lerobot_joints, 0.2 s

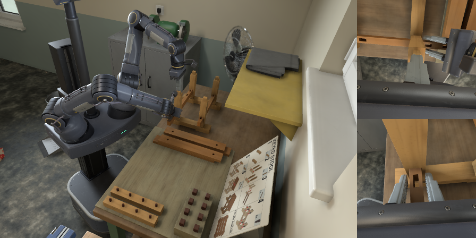R joints -35 64 19 83 23 30 -84, 328 315 93, -26 69 -68, 94 35 0, 31. L joints -34 -16 -36 113 -32 76 25, 314 348 239, 10 3 -99, 35 -94 0, 0. Torso joints 470. Base. Camera 1048 -514 928, -50 60 -62, 74 67 5
{"right_j1.pos": -34.6, "right_j2.pos": 64.3, "right_j3.pos": 19.3, "right_j4.pos": 83.1, "right_j5.pos": 22.5, "right_j6.pos": 30.2, "right_j7.pos": -84.0, "right_grip.pos": 28, "left_j1.pos": -34.2, "left_j2.pos": -16.0, "left_j3.pos": -36.0, "left_j4.pos": 112.7, "left_j5.pos": -32.2, "left_j6.pos": 75.7, "left_j7.pos": 25.0, "left_grip.pos": 0, "t1.pos": 469.6, "forward.pos": 0.0, "left.pos": 0.0, "turn_left.pos": 0.0}

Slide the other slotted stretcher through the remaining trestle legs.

{"right_j1.pos": -34.3, "right_j2.pos": 64.2, "right_j3.pos": 19.4, "right_j4.pos": 83.3, "right_j5.pos": 22.5, "right_j6.pos": 30.3, "right_j7.pos": -84.2, "right_grip.pos": 28, "left_j1.pos": -34.1, "left_j2.pos": -15.9, "left_j3.pos": -36.5, "left_j4.pos": 113.4, "left_j5.pos": -32.3, "left_j6.pos": 74.7, "left_j7.pos": 25.0, "left_grip.pos": 0, "t1.pos": 469.1, "forward.pos": 0.0, "left.pos": 0.0, "turn_left.pos": 0.0}
